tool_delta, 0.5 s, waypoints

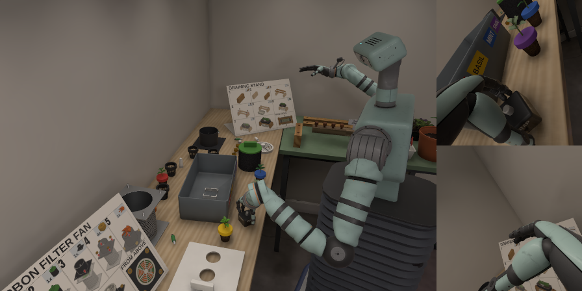R 461 441 1647, -92 15 -36, -37 -5 93, 81, tips 13 -10 103, 18 89 104, 3 90 105. L 103 800 940, 3 100 1, 46 0 -89, 68, tips 13 1 105, 20 -80 106, 5 -80 105. Base. Camera 829, 0 47 88, 100 1 0

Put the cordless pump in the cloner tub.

R500500500 L500501499500500500474t500486500i500513500m500515500
